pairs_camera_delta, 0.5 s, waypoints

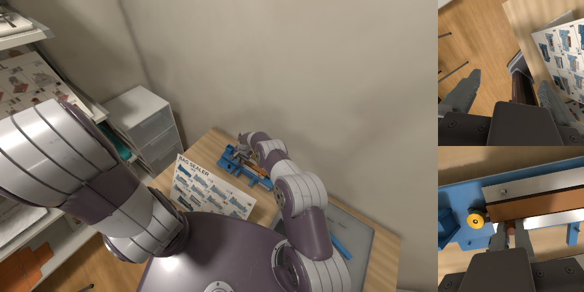R 133 95 955, 0 60 80, 78 50 -38, 16. L -349 118 555, -1 60 80, 96 -21 17, 94. Base. Camera 905, 0 -60 -80

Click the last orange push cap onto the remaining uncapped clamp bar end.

R: position x=+1 y=-9 z=-15 rotation rx=+0.0 ry=-0.2 rz=-0.4 grip=+7 | L: position x=+0 y=+0 z=+0 | base forward=+0 left=+0 turn_left=+0.0
